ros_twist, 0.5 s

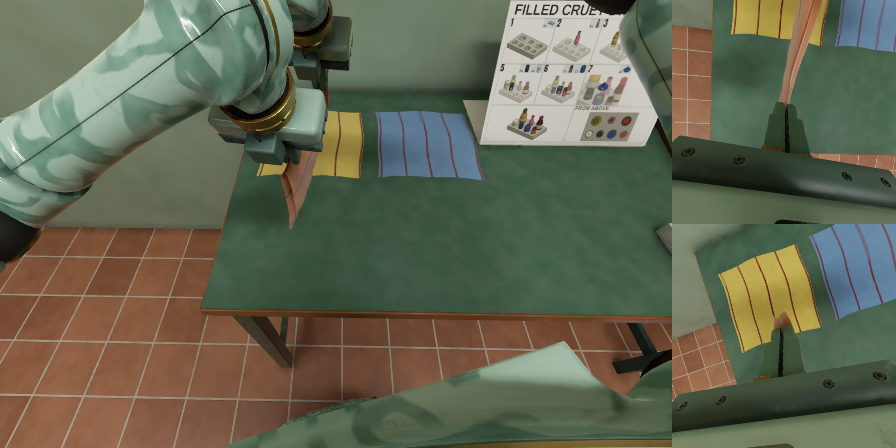R 623 -117 1044, 46 -20 -87, -40 -92 0, 2. L 461 -38 1043, 38 -17 -91, -40 -91 0, 2. Base. Head -15 56. Camera 149 -19 1327, 54 -14 -83, -26 -97 0

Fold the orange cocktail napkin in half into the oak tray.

right_twist: {linear: {x: 0.063, y: -0.050, z: 0.097}, angular: {x: 0.00, y: 0.00, z: -0.17}}
right_gripper: {position: 0.001}
left_twist: {linear: {x: 0.073, y: -0.025, z: 0.099}, angular: {x: 0.00, y: 0.00, z: -0.15}}
left_gripper: {position: 0.000}
cmd_vel: {linear: {x: 0.000, y: 0.000}, angular: {z: 0.000}}
head: {pan: 0.00, tilt: 0.00}
